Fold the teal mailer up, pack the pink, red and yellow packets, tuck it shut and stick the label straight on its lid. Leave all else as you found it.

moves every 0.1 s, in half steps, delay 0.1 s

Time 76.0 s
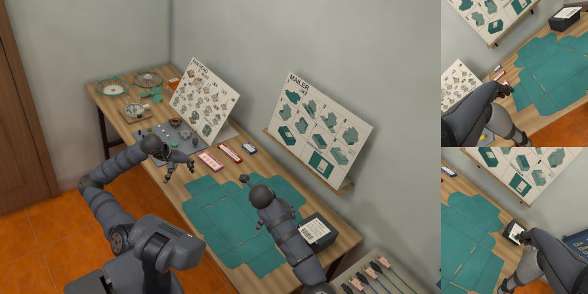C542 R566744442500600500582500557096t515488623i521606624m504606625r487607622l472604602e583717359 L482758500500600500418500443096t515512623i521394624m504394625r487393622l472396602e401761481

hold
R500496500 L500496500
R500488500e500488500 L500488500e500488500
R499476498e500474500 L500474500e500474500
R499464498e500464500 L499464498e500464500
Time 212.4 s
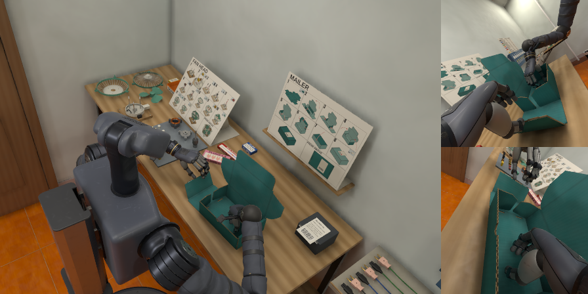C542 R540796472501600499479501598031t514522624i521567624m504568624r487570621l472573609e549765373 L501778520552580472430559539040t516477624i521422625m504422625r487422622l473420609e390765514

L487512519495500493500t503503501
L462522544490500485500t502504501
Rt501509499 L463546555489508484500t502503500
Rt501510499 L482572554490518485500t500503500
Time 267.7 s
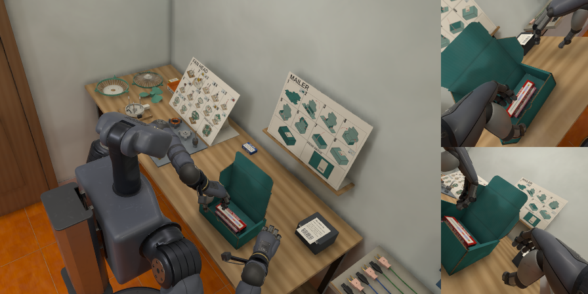C542 R563771438523581554532441574058t515511624i521583625m504583626r488583622l473585609e518764321 L517770471500600500402500478053t515487624i521420625m504419625r487419622l473417610e456732537

hold
hold
L501500502500500500500
hold
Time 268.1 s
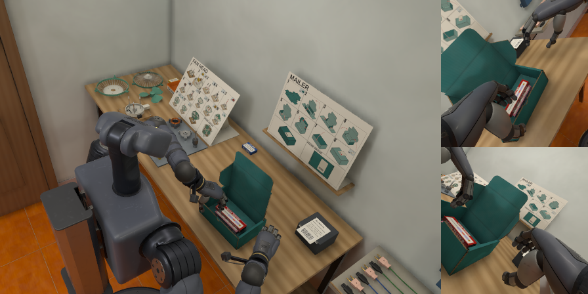C542 R563771438522581554532441575058t515511624i521583625m504583626r488583622l473585609e518764321 L516770471500600500402500481053t515487624i521420625m504419625r487419622l473417610e455732538

hold
R500496500 L500498500
R500490500e498494501 L500490500e500492500
R500480500e497482502 L500480500e500480500
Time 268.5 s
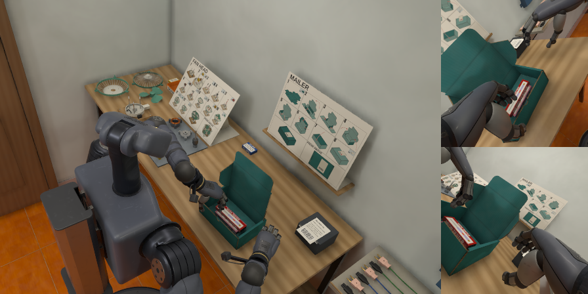C542 R563770438522581554532441574058t515511624i521583625m504583626r488583622l473585609e518764321 L516769471500600500402500481053t515487624i521420625m504419625r487419622l473417610e455731538

R500468500e497468500 L499470498e500468500
R500460500e499458498 L499460498e500460500
R500452500e502454499 L500450500e500454500
R500444500e504454499 L500444500e501448502
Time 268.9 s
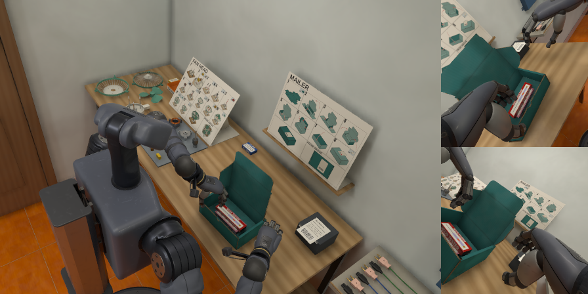C542 R563762438523581554532441574058t515511624i521583625m504583626r488583622l473585609e518756321 L516761471500600500402500481053t515487624i521420625m504419625r487419622l473417610e455722538

R500446500e504456499 L500446500e501450502
R500454500e502458499 L500454500e500456500
R500456500e500458500 L500458500e500458500
R500456500e499458498 L500458500e500458500
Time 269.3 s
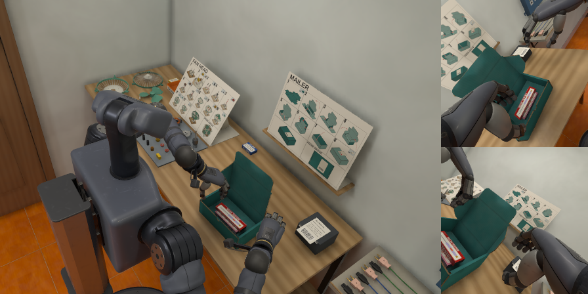C542 R563751438522581554532442575058t515511624i521583625m504583626r488583622l473585609e518746321 L516750471500600500402500481053t515487624i521420625m504419625r487419622l473417610e455712538

R498460501e497458500 L500460500e498460501
R498460501e497458500 L500460500e498458501
R500458500e499456498 L500458500e498456501
R500454500e502456499 L500454500e500456500
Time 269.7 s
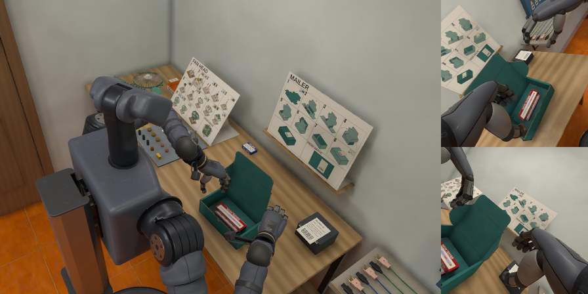C542 R563742438523581554532441574058t515511624i521583625m504583626r488583622l473585609e518736321 L516741471500600500402500481053t515487624i521420625m504419625r487419622l473417610e455703538

R500456500e500456500 L500456500e500458500
R500456500e499456498 L500456500e500456500
R500456500e499456498 L500456500e500456500
R500456500e499456498 L500456500e498456501
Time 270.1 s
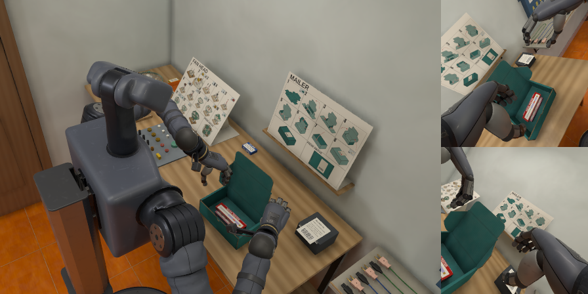C542 R563732438523581554532441574058t515511624i521583625m504583626r488583622l473585609e518727321 L516731471500600500402500481053t515487624i521420625m504419625r487419622l473417610e455693538

R500456500e499456498 L500456500e498456501
R500456500e499456498 L500456500e498456501
R500460500e497458500 L500460500e498458501
R500470500e494458499 L500470500e496462501
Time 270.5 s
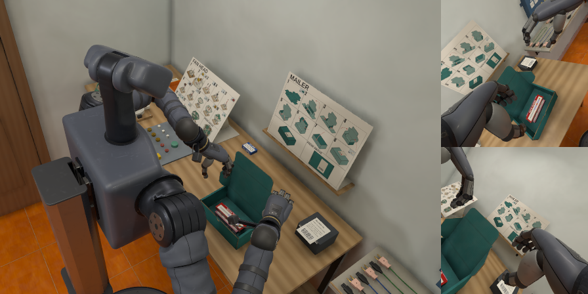C542 R563721438523581554532441574058t515511624i521583625m504583626r488583622l473585609e518717321 L516721471501600500402500481053t515487624i521420625m504419625r487419622l473417610e455684538

R500482500e496472498 L500480500e497476500
R499492498e499490498 Le498490501
hold
L500498500
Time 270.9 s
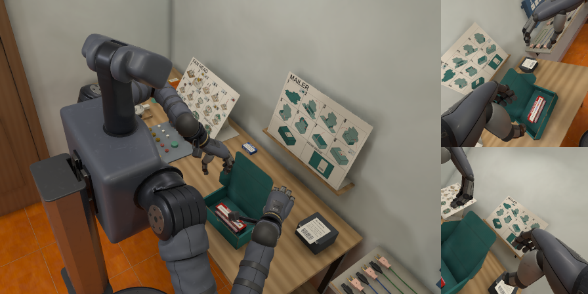C542 R563720438523581554532441575058t515511624i521583625m504583626r488583622l473585609e517714321 L516719471500600500402500481053t515487624i521420625m504419625r487419622l473417610e455681538

hold
hold
hold
B500500503
B500500510
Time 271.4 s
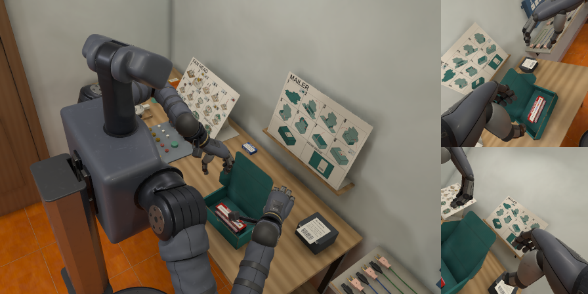C542 R563720438522581554531441575058t515511624i521583625m504583626r488583622l473585609e518714321 L516719471500600500402500481053t515487624i521420625m504419625r487419622l473417610e454680538

B499500518
L498500501 B499500526
R498498504 B499500533
L497500502 B499500539
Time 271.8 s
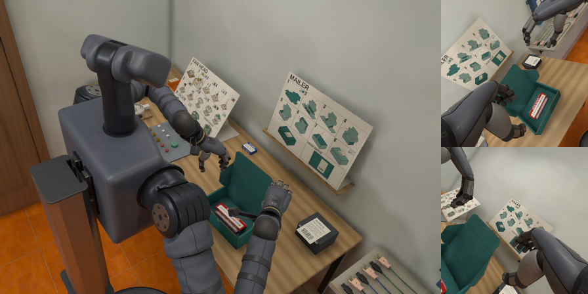C542 R560720446518581556526441577058t515511624i521583625m504583626r488583622l473585609e524714327 L511719476500600500403500474053t515487624i521420625m504419625r487419622l473417610e445680539

B499500546
B499500552
R498500501 B499500558
B498500563
